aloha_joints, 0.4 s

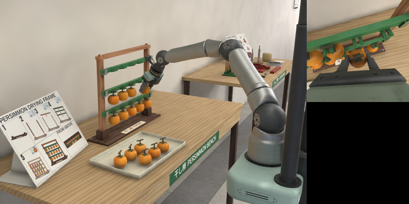R joints 48 53 50 69 -50 41 18, 753 -267 213, 56 -12 -82, -21 -98 0, 51. Torso joints 502. Base. Camera -226 1328 714, 48 -83 -29, -86 -50 0
[0.839, 0.919, 0.872, 1.211, -0.865, 0.714, 0.315, 0.46, 0.502, 0.000, 0.000, 0.000]

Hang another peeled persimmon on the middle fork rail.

[0.832, 0.945, 0.875, 1.151, -0.855, 0.735, 0.273, 0.45, 0.502, 0.000, 0.000, 0.000]
